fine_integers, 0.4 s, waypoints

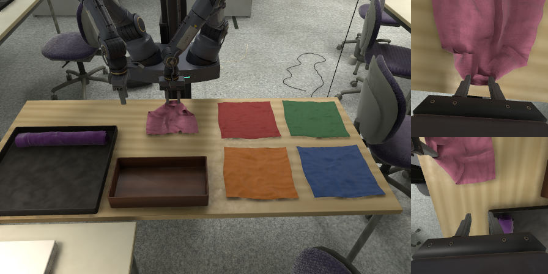R 460 -195 152, 0 0 -100, 100 0 0, 38. L 337 -3 47, 0 0 -100, 2 -100 0, 40. Base. Camera 1567 88 927, -74 4 -67, 4 100 1
45977,-19498,15167,-22212,-22159,-3,3773,33724,-273,4739,-31395,-261,-3,4032,0,0,0

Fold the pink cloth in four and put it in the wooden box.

45874,-19431,15134,-22283,-22073,-29,3773,34004,-75,6130,-31382,-428,14,4033,19,8,2
